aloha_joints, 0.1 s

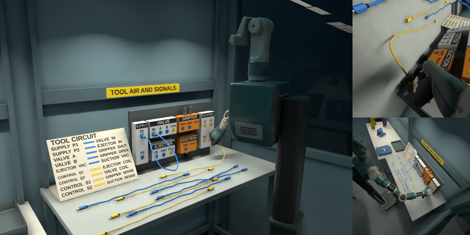R joints 24 56 -9 52 83 -64 -125, 535 -589 93, 45 -41 -80, 24 91 -33, 3, tips 18 34 106, 18 58 108, 7 45 62, -10 43 55, -22 42 51. Torso joints 853. Base. Camera -340 1050 661, 58 -79 -21, -81 -59 1
[0.414, 0.982, -0.164, 0.913, 1.442, -1.120, -2.176, 0.03, 0.018, 0.034, 0.106, 0.018, 0.058, 0.108, 0.007, 0.045, 0.062, -0.010, 0.043, 0.055, -0.022, 0.042, 0.051, 0.853, 0.000, 0.000, 0.000]

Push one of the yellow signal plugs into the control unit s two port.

[0.406, 0.985, -0.161, 0.923, 1.444, -1.119, -2.171, 0.00, 0.019, 0.043, 0.101, 0.020, 0.048, 0.102, 0.007, 0.045, 0.063, -0.010, 0.043, 0.055, -0.022, 0.042, 0.050, 0.853, 0.000, 0.000, 0.000]
